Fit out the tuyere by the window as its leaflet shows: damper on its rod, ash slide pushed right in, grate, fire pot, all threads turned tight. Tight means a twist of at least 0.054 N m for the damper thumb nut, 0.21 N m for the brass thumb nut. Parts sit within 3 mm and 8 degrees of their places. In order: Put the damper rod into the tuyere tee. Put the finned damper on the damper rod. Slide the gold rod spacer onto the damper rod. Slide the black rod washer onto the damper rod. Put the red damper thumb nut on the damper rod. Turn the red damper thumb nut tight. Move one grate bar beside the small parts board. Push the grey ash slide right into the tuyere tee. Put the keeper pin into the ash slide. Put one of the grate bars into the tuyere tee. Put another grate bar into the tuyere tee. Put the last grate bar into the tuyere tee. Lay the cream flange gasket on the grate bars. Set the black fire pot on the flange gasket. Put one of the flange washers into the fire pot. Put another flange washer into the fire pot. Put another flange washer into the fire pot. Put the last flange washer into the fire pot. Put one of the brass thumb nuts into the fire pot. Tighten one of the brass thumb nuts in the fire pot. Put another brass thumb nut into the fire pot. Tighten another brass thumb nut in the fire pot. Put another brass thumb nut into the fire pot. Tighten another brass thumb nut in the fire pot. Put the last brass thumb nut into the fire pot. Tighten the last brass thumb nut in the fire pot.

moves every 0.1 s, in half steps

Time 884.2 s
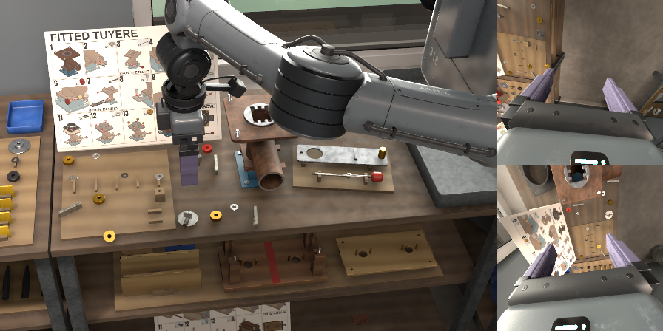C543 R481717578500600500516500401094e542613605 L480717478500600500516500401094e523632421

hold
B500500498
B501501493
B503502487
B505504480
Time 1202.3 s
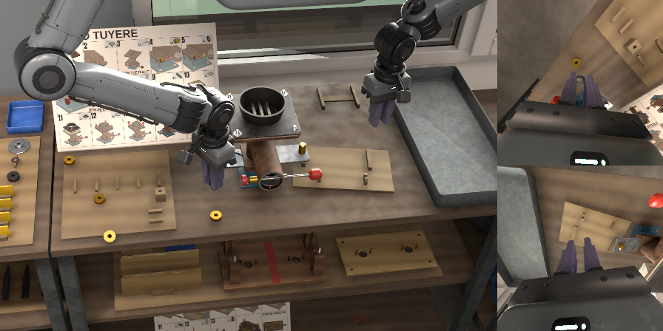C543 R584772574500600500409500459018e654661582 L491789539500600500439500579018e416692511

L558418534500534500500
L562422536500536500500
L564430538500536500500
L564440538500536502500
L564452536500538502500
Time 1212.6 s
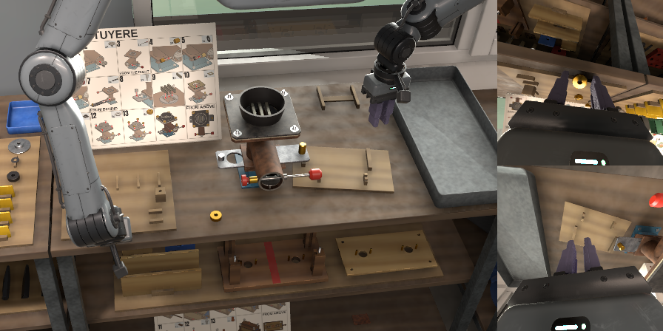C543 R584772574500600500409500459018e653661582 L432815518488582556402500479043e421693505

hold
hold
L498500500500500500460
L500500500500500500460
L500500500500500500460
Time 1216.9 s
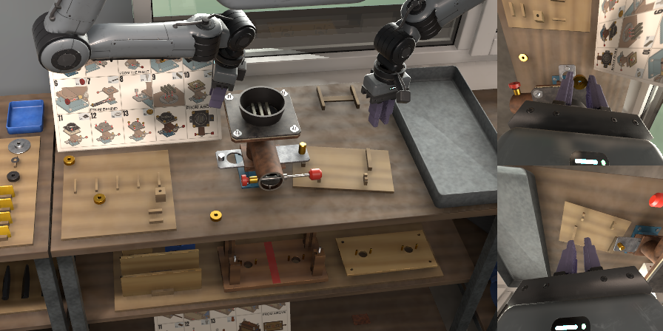C543 R584772574500600500409500460018e653661582 L490764582480597512504489599027e419699539

L535474546489530513500
L533480542489528513500
L530488536491526511500
L519504523494518506500
L507516510
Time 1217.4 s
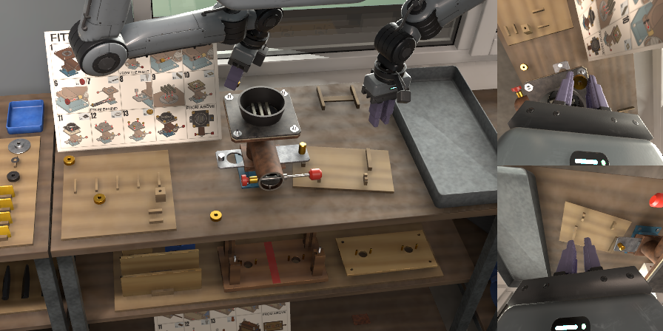C543 R584772574500600500409500460018e653661582 L498760592472596509528499596027e434704545

L502514502500502502500
hold
hold
hold
hold
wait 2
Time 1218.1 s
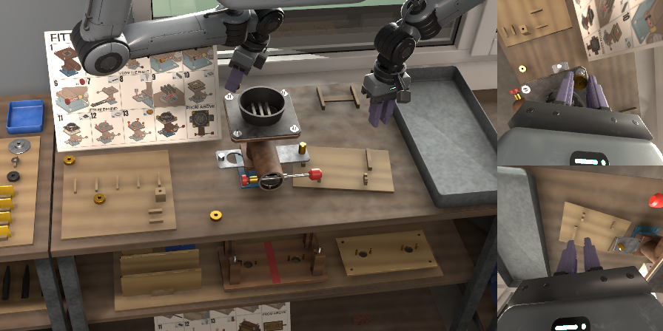C543 R584772574500600500409500459018e654661582 L499762592471595509530500595027e434705546

L496506502498500494500
L492512503497500490500
L488516503495500488500
L488518505497500488500
L492518503499500492500
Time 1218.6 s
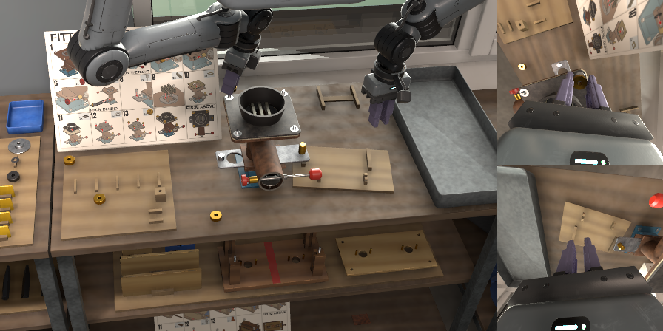C543 R584772574500600500409500460018e654661582 L496766593480598506530501595027e434705537

L496516502500500496500
L500514500
L500512500
hold
hold
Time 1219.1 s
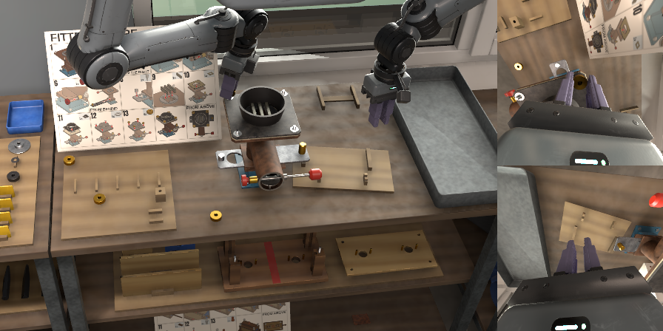C543 R584772574500600500409500459018e654661582 L496769594482598506530500595027e434705536

hold
L498502498500506500500
L500502500500512500500
L500502500498522502500
L500502500500530502500
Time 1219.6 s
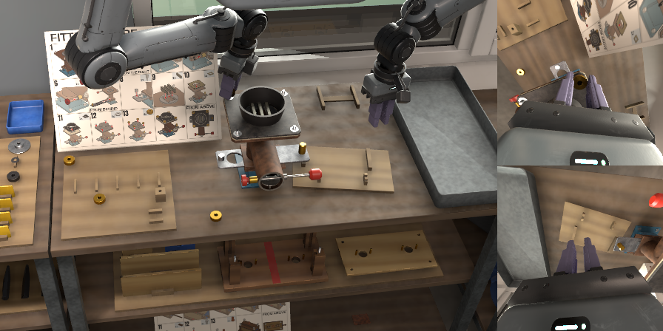C543 R584772574500600500409500459018e653661582 L496769594482598508541500591027e434705536

L500502500500534500500
L500502500500536500500
L500502500500538500500
L500502500500538500500
L502502500500538502500
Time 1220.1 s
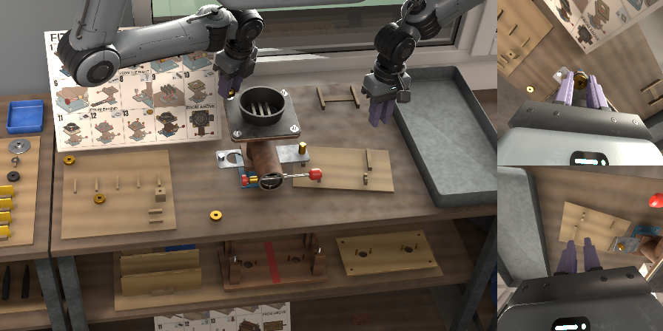C543 R584772574500600500409500459018e654661582 L496769594486598514570500571027e430704536

L502502500500538502500
L502502500500538500500
L502502500500536500500
L502502498500534500500
L502502498500530500500
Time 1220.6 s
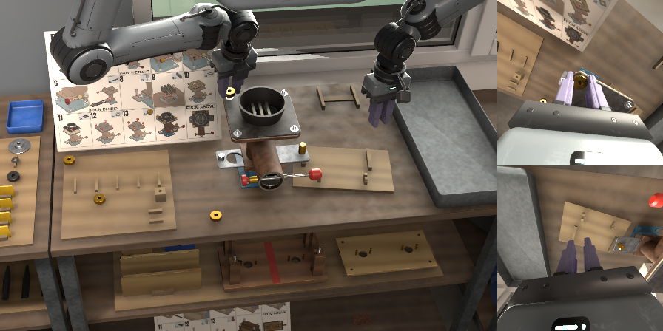C543 R584772574500600500409500459018e654661582 L497769594491598518590500544027e427702536

L502502498500522500500
L502502498498514500510
L502502498498508500506
hold
hold
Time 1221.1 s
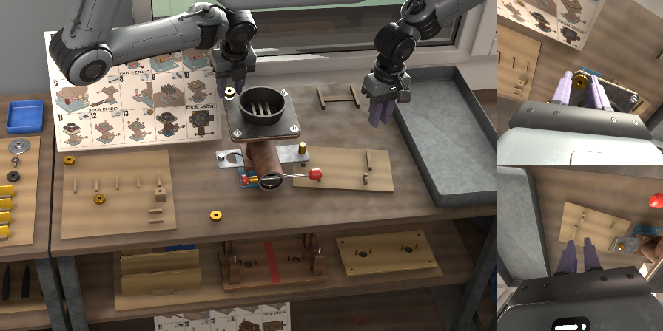C543 R584772574500600500409500460018e654661582 L497769594493598518593500536033e427702535

hold
hold
hold
L500500500
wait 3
L500484500
L498470502500496500500
L490468507500486498500
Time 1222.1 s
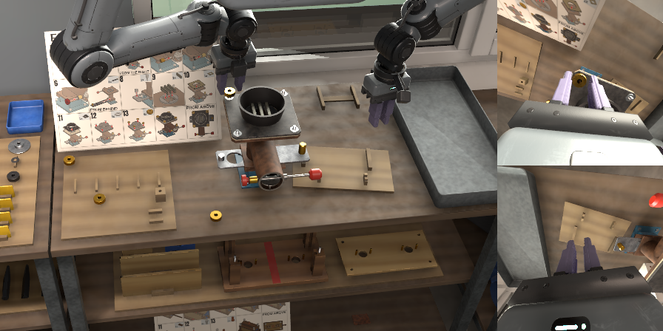C543 R584772574500600500409500460018e654661582 L497766594493598518593500537033e428703533

L479474513500476498500
L471482516498468498500
L471488518498464496500
L471492518498462496500
L473494520498462496500
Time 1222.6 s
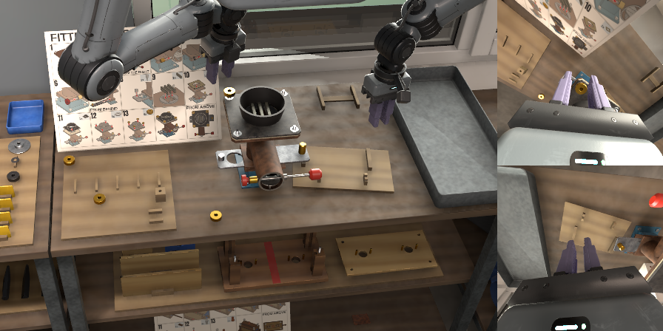C543 R584772574500600500409500460018e654661582 L490761599492599514577498563033e434704525

L475496518498462496500
L475496514498464496500
L477496515498464496500
L483496513498462496500
L490498507498462496500e508502501
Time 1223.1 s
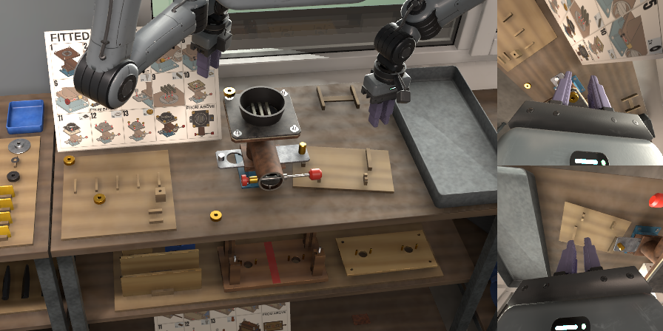C543 R584772574500600500409500459018e653661582 L483760603492599509550496587033e441705521

L496500502498464496500
L504502494498464496500
L513502489498464496500
L519502485498464496500
L523502483498462496500
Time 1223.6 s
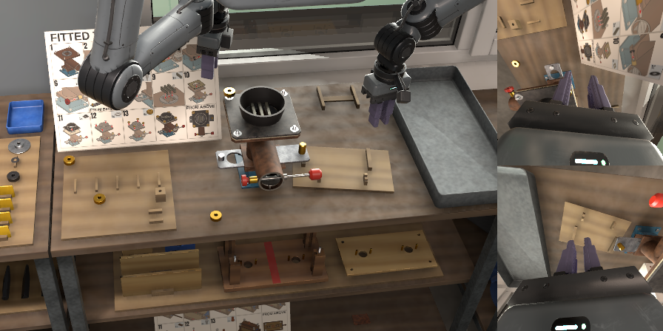C543 R584772574500600500409500460018e653661582 L485760601494600504516497599033e442705521

L527504482498462496500
L529506482498464496500
L529506480498464496500
L529506478498464494500
L527508480498466494500
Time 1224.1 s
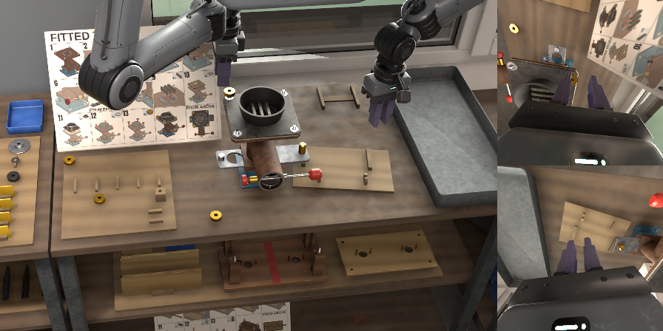C543 R584772574500600500409500460018e653661582 L493762596498600501480498598033e443706521

L525512482498470496500
L519516489498480498500
L508518495500490498500
L504512498
hold
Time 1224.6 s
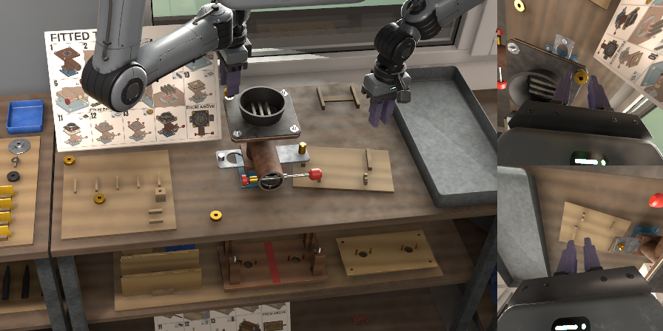C543 R584772574500600500409500459018e653661582 L497765593500600500464500593033e444706520

hold
hold
hold
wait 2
L500508500
L498514502498500502500
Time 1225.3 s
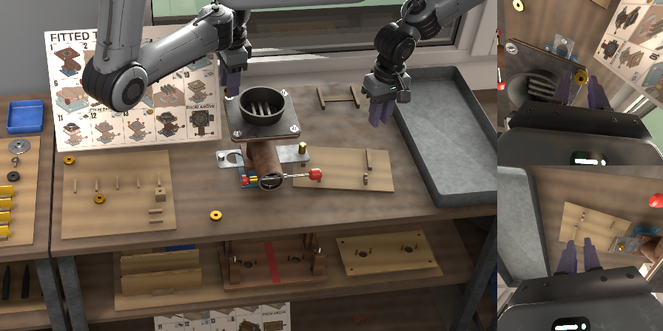C543 R584772574500600500409500459018e654661582 L497767593500600500464500593033e445706520

L498516502
L500514502
hold
L500502500
L500500502500500500467
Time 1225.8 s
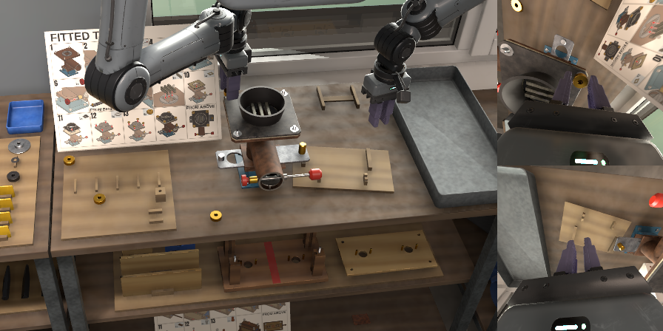C543 R584772574500600500409500459018e654661582 L497769593499600499464500593033e446706520

hold
L500500500
hold
hold
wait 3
L500500500500522500500
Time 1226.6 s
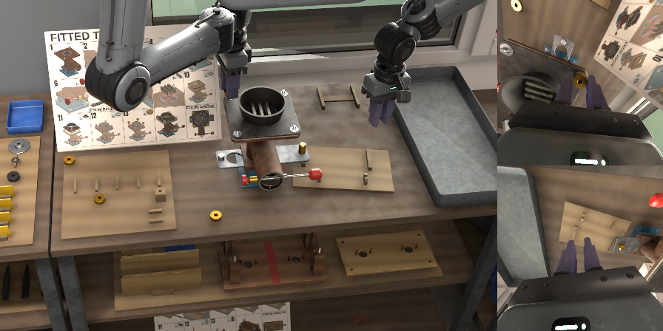C543 R584772574500600500409500460018e654661582 L497769593499600499464500593027e446706520

L500500500500548500500
L500500500500572498500
L500500500500592498500
L500500500500602500500
L500500500500604500500
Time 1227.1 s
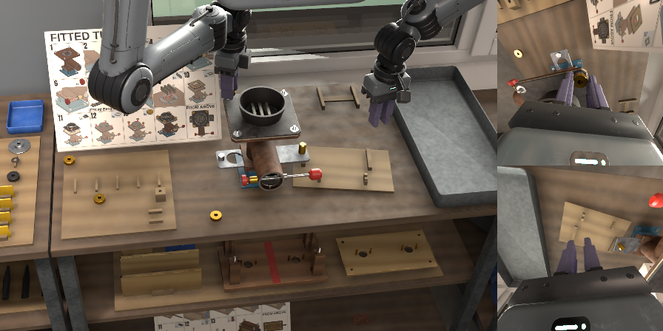C543 R584772574500600500409500459018e653661582 L497769593500600500536501593027e447706518

L500500498500602500500
L500500498500602500500
L500500498500602500500
L500500498500604500500
L498500498500602500500
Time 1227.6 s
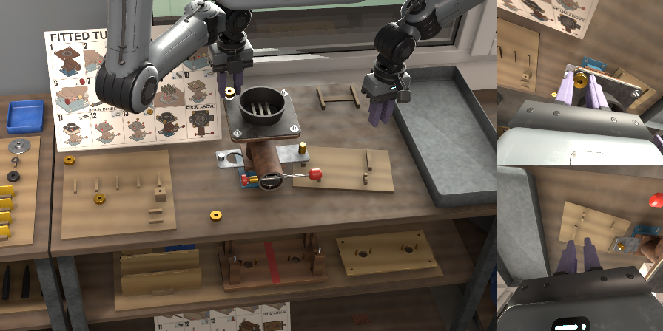C543 R584772574500600500409500460018e654661582 L497769593500600500598500520027e451706519

L498500498500602500500
L498500498498604500500e516502505
L498500498498604500500
L498500498500602500500
L498500498500598500510
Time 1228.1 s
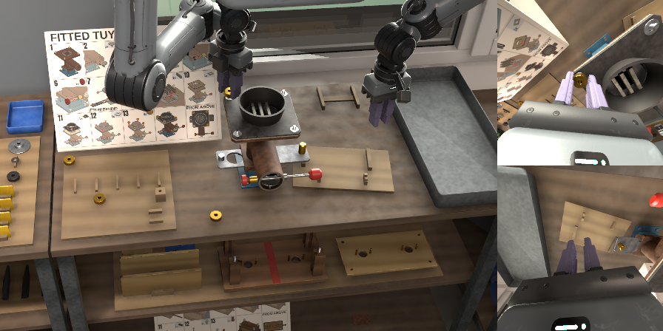C543 R584772574500600500409500459018e653661582 L497769593500600500570500428027e454707521

L498500500498580500506e531506516
L498500500498558500500
L498500500500530500500
hold
L500500500
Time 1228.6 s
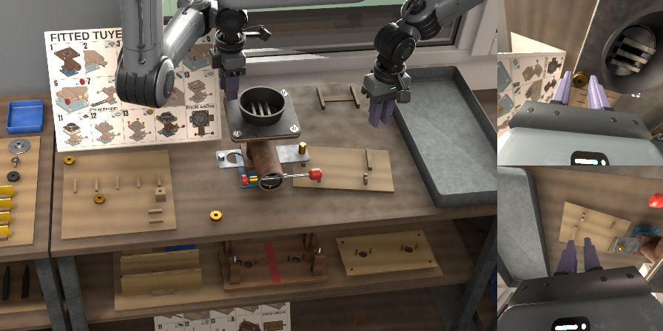C543 R584772574500600500409500459018e653661582 L497769593500600500530500405033e458708524

hold
hold
hold
L500500500500480500500
L500500500500454500500
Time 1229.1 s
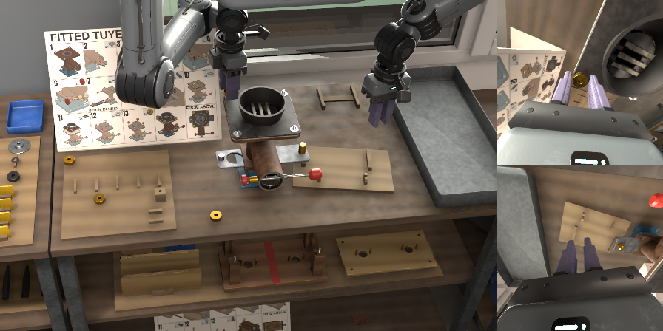C543 R584772574500600500409500459018e653661582 L497769593500600500542500409033e458708524

L500500500500430500500
L500500500500410500500
L500500500500402500500
L500500500500402500500
L500500500500402500500
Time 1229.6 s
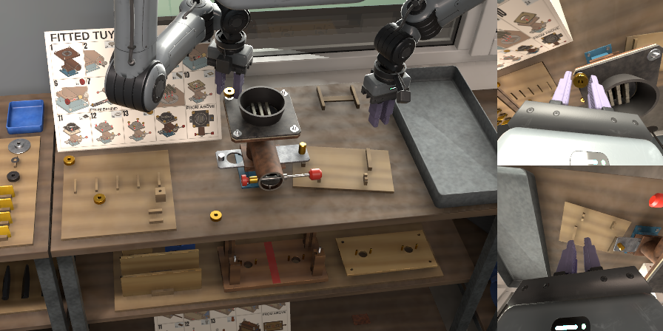C543 R584772574500600500409500459018e653661582 L497769593500600500597500474033e454707520

L500500498500402502500
L500500500500402502500
L500500500502402500500
L500500500502402500500
L500500500500402500500
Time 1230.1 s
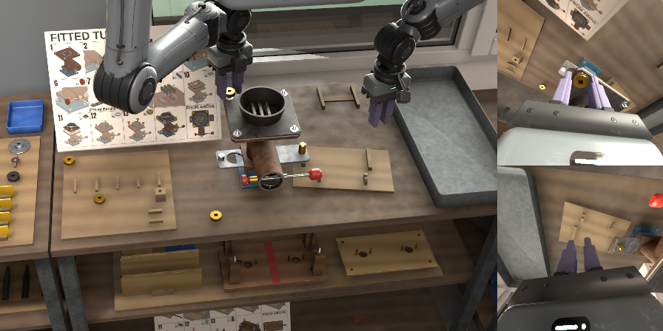C543 R584772574500600500409500459018e653661582 L497769593500600500583500556033e450706518

L500500500500402500500
L500500500500402500500
L500500500500402500500
L500500500500402502500
L500500500500402502500
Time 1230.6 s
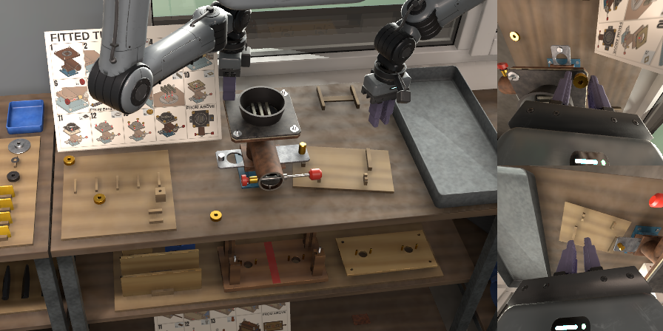C543 R584772574500600500409500460018e653661582 L497769593499600499492501600033e447706518

L500500500502402500500
L500500500502402500500
L500500500500402500500
L500502502500402500500
L500502500500402500500
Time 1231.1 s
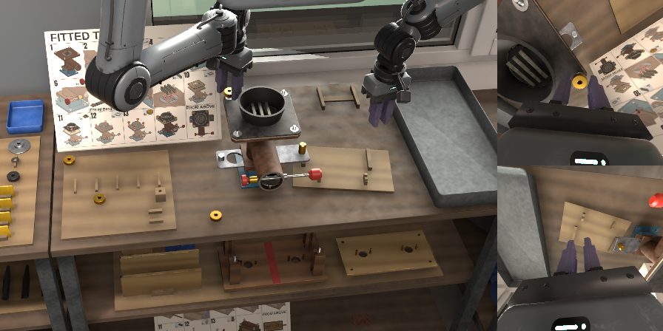C543 R584772574500600500409500460018e653661582 L497770593500600500414500551033e446706520

L500500500500404500500
L500500500498406500467
L500500500498422500500e501504522
L502500500500446500500
L500500500500472502500
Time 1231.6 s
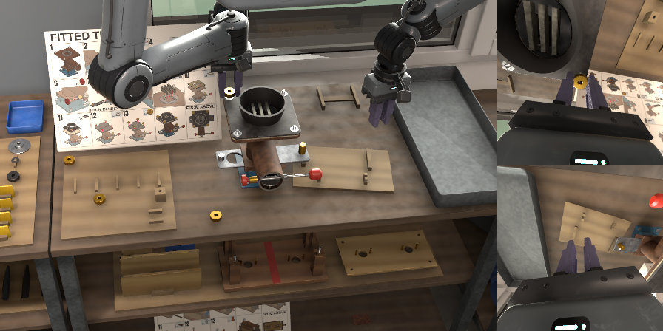C543 R584772574500600500409500460018e654661582 L497770593500600499402500482027e446707524

hold
L498500500500500500500
hold
hold
hold
L498500500500522500500
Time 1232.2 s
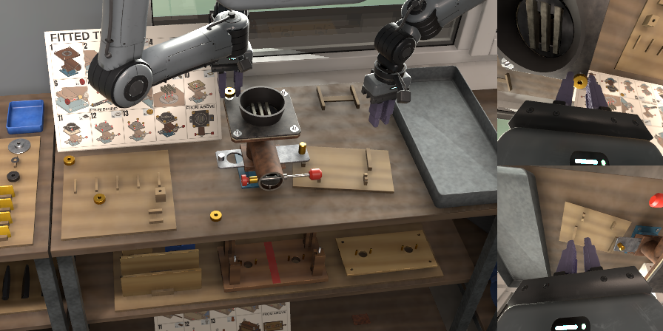C543 R584772574500600500409500460018e654661582 L497770593500600499402500481026e446707525

L498500500500546500500
L498500500500570500500
L498500500500590500500
L498500500500600500500
L500500500500602500500
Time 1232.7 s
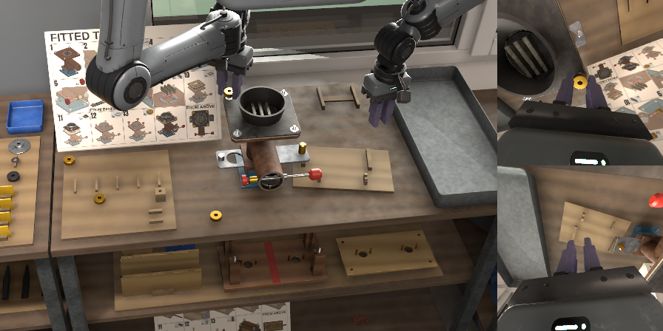C543 R584772574500600500409500459018e654661582 L497770593500600499412500548026e446706522

L500500500500602500500
L500500500500600500500
L500500500500598500500
L500500500500598500500
L500500500500600500500
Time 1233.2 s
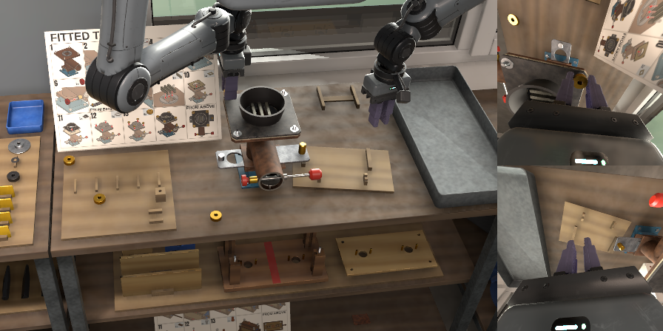C543 R584772574500600500409500459018e654661582 L497770593499600500490500600026e446706519

L500500500500598500500
L500500500498598500500
L500500498498598500500
L500500498500598500500
L500500498500598500500
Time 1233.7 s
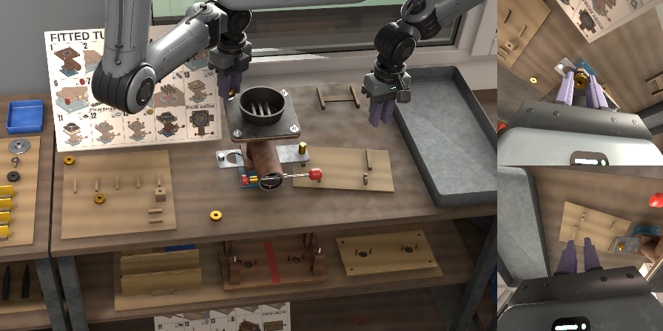C543 R584772574500600500409500460018e654661582 L497770593500600500576500565026e449706519

L500500498498598500500
L500500498498600500500
L500500498500598500500e510500505
L498500498500598500500
L498500498498600500500
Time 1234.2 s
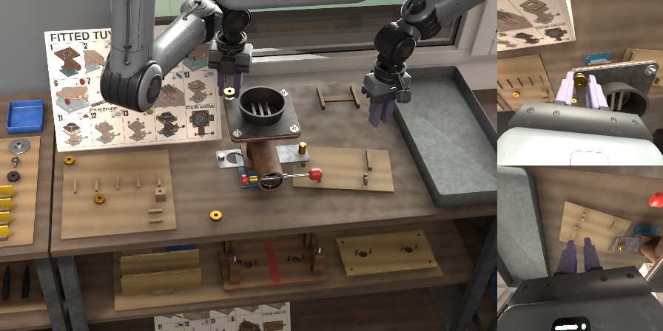C543 R584772574500600500409500460018e654661582 L497770593500600500597500475026e452707520

L498500498498598500500
L498500498500598500500
L498500498500596500510
L498500498500578500507
L498500498500554500500
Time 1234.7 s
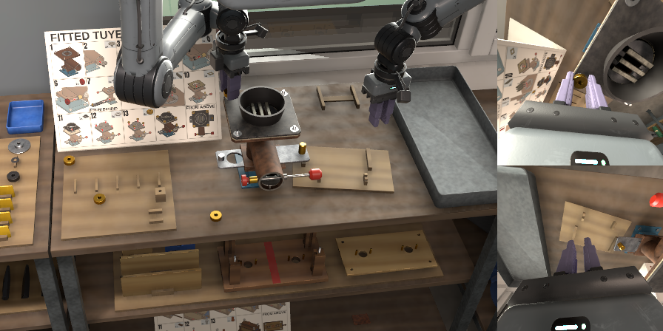C543 R584772574500600500409500459018e654661582 L497770593500600500542500409026e457708524

L498500498500528502500
hold
L500500502500500500500
hold
hold
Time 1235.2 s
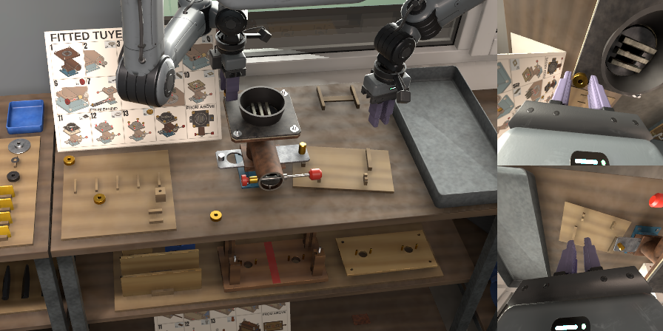C543 R584772574500600500409500459018e653661582 L497770593500600500530500405033e458708525

hold
L500500500500478500500
L500500500500454500500
L500500500500430500500
L500500500500410500500
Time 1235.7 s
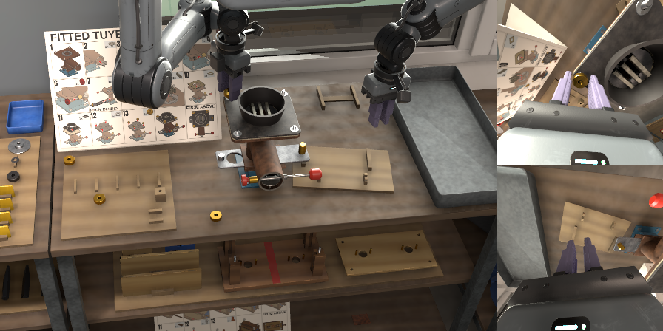C543 R584772574500600500409500459018e654661582 L497770593500600500566500425033e457708524

L500498500500402500500
L500500500500402500500
L500500500502402500500
L500498500502402500500
L498500500500402500500
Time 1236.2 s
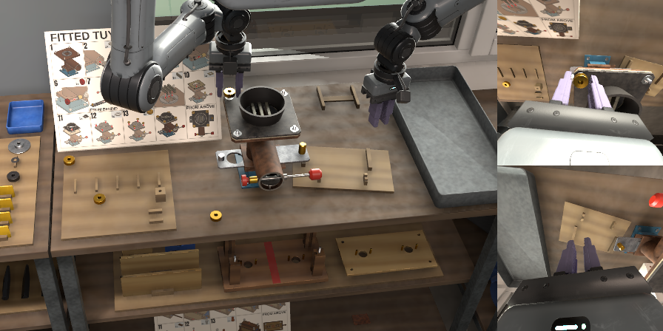C543 R584772574500600500409500459018e654661582 L497770593500600500600500501033e452707520

L500500500500402500500
L500500500500402500500
L500500500500402500500
L500500500502402502500
L500500500502402502500
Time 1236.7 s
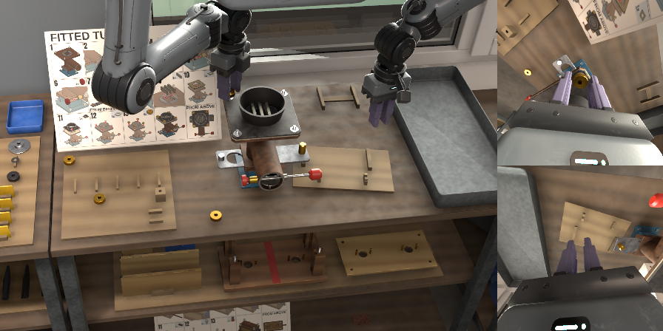C543 R584772574500600500409500459018e654661582 L497770593499600500548500588033e449706518

L500500500500402500500
L502498500500402500500
L500498500500402500500
L498500500500402500500
L500500498500402500500
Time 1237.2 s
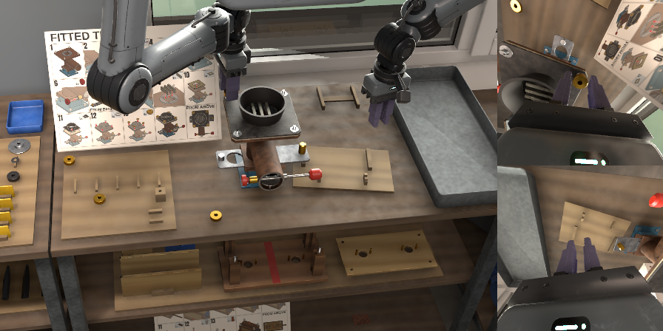C543 R584772574500600500409500460018e654661582 L497770593500600499456501590033e447706518

L500500500500402502500
L500500502500402502500
L502500502500402500500e499504520
L502500498500404500500
L500500500500406500467
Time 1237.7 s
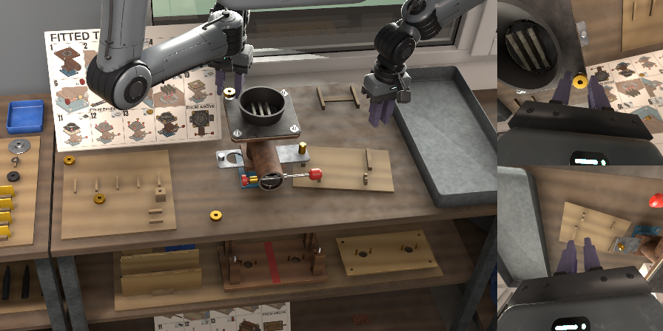C543 R584772574500600500409500460018e654661582 L497770593500600499401500517033e446707523

L498500500500424500500
L500500500500446500500
L500500500500470502500
hold
hold
hold
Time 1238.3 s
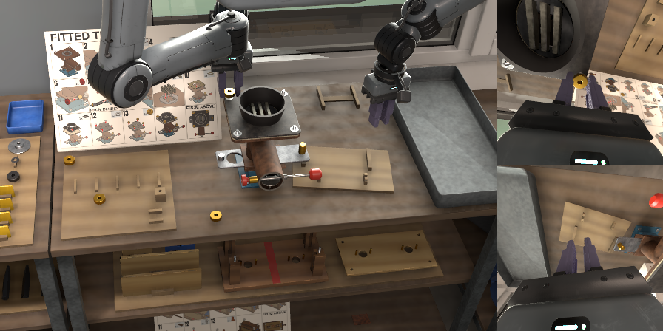C543 R584772574500600500409500460018e654661582 L497770593500600499402500482027e446707525

hold
hold
L498500500500522500500
L498500500500546500500
L498500500500570500500
L498500500500590500500
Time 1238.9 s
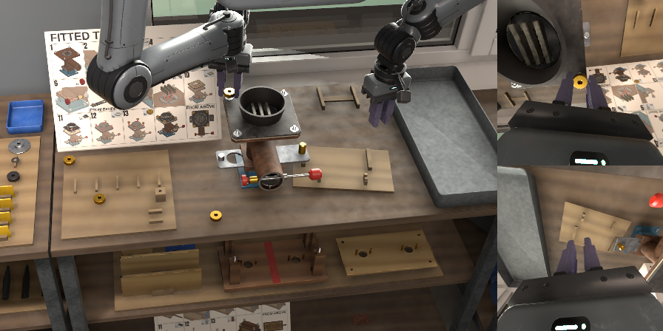C543 R584772574500600500409500460018e654661582 L497770593500600499403500523027e446707523

L498500500500600500500
L500500500500600500500
L500500500500600500500
L500500500500602500500
L500500500500600500500
